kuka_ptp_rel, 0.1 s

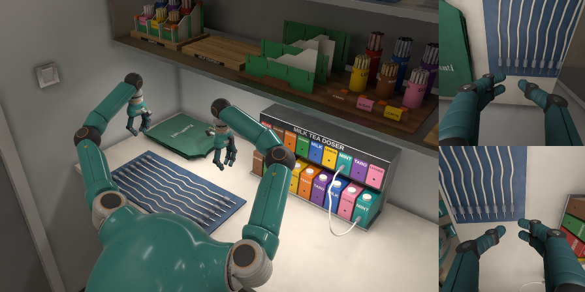R joints 141 31 -80 68 112 -103 81, 512 42 186, 0 -7 -100, 98 -22 1, 20, tips 0 -19 146, 12 18 147, -12 18 147. L joints 119 83 -65 63 91 -111 -6, 569 476 188, 3 6 -100, -97 24 -2, 20, tips 0 19 146, 12 -18 147, -12 -18 146. Torso joints 369. Base. Camera -570 -469 1060, 75 37 -55, 44 -90 0

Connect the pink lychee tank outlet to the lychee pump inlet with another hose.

R: PTP_REL {A1 -0.92, A2 0.21, A3 -0.17, A4 0.97, A5 -0.53, A6 0.84, A7 0.32}
R: GRIP(20.1)
L: PTP_REL {A1 -0.62, A2 -1.11, A3 -0.15, A4 -1.26, A5 -0.43, A6 0.91, A7 -0.39}
L: GRIP(20.0)
